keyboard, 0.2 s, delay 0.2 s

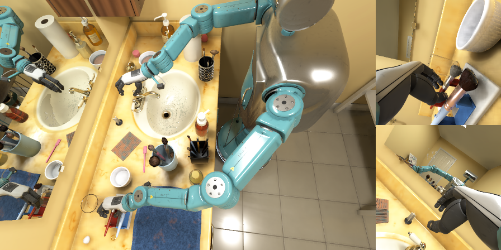R -320 665 469, -44 89 -14, -89 -45 -10, 38, tips 15 21 124, 21 74 126, 4 73 125. L -380 804 -24, -40 78 -49, 92 34 -20, 20, tips 15 -29 125, 21 -64 125, 5 -65 126. Base. Camera 859, -7 91 41, 100 8 0

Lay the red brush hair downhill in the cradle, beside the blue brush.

R> x1 L> d3 r7 w4
